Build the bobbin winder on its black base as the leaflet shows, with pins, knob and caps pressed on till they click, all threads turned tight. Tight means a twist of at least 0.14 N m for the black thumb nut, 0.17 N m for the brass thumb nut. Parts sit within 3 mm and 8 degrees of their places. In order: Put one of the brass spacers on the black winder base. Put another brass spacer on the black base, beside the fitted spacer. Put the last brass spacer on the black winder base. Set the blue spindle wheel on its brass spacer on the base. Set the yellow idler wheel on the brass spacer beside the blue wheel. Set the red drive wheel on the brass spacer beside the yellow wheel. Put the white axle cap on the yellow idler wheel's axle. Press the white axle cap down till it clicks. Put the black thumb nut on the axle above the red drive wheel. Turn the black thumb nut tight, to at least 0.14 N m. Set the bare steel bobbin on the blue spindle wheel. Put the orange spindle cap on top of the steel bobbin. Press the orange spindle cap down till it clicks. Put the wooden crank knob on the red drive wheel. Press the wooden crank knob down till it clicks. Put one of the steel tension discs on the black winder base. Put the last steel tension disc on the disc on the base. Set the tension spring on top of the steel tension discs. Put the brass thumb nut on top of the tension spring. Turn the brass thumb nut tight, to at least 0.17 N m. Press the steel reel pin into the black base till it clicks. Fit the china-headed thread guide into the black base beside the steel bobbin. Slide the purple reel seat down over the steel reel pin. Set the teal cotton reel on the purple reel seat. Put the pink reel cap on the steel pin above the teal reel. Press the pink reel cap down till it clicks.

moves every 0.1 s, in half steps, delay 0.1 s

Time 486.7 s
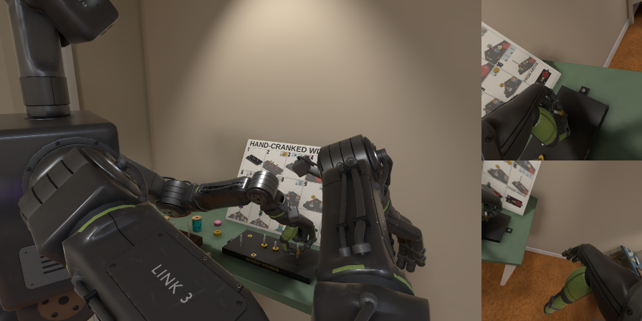C514 R553574359500600500584500554096t515488623i521606624m504606625r487607622l472604602e510546276 L536608429498600504410500456004t518468607i519441607m507456564r490458557l478459552e451579456

hold
hold
hold
Lt500497498i501504498
Lm500500501r500500501
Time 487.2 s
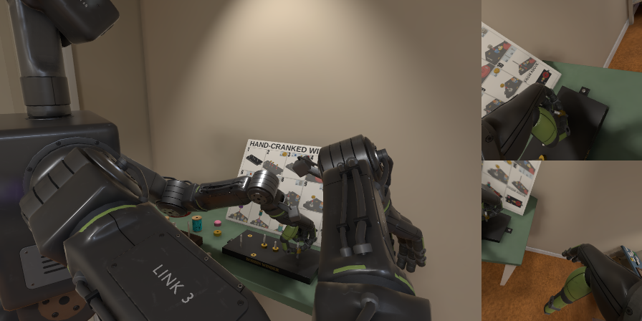C514 R553574359500600500584500554096t515488623i521606624m504606625r487607622l472604602e510546276 L536608429498600504410500456004t518468607i519441607m507456564r490458557l478459552e451579456

L496498501l501500501
L494500500
hold
L496498498
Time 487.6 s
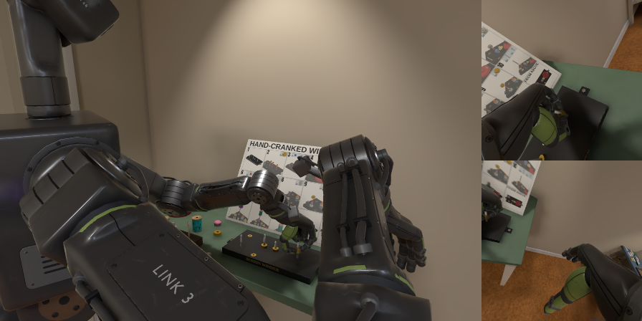C514 R553574359500600500584500554096t515488623i521606624m504606625r487607622l472604602e510546276 L536608429498600504410500456004t518467607i519441608m507455565r490458558l479459553e451580456

L497498497i500505498
L500500497
Lr499500499l500500499
hold
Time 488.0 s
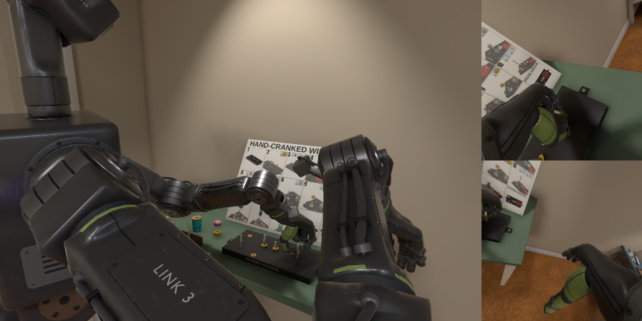C514 R553574359500600500584500554096t515488623i521606624m504606625r487607622l472604602e510546276 L536608429498600504410500456004t518467606i518441608m507456565r490458558l479459553e451580456

L500498500
hold
hold
hold
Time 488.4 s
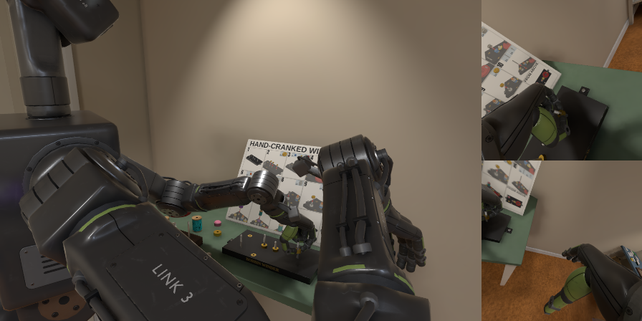C514 R553574359500600500584500554096t515488623i521606624m504606625r487607622l472604602e510546276 L536608429498600504410500456004t518467607i518441608m507456565r489458557l478459552e451579456

L497500500
hold
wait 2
L499498501
hold
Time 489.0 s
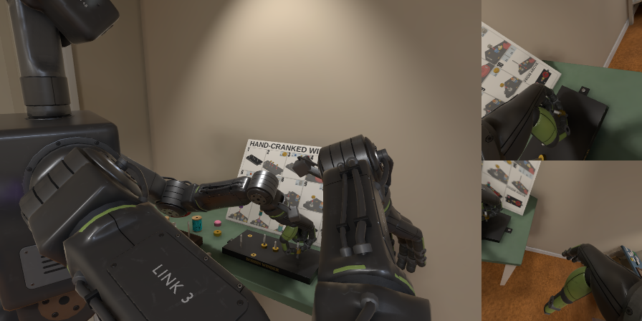C514 R553574359500600500584500554096t515488623i521606624m504606625r487607622l472604602e510546276 L536608429498600504410500456004t518467607i518441608m507456564r489458557l478459552e451580456

L497498500
L496500498
L497500497t500498499i501504498
Lm500500501r500500501l500500501
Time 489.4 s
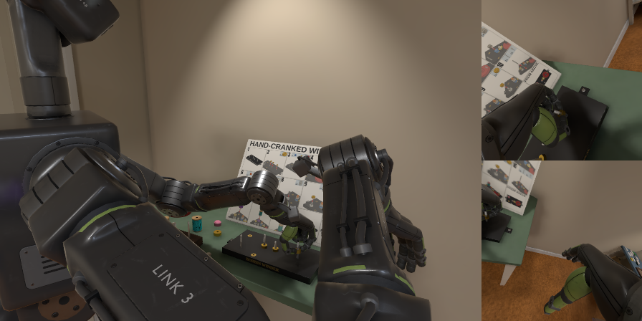C514 R553574359500600500584500554096t515488623i521606624m504606625r487607622l472604602e510546276 L536608429498600504410500456004t518467607i518441608m507456565r489458557l478459552e451580456

L499498496
L502498496i501505498
L503500497t500497498i501505497
L503498500r500500499l501500499
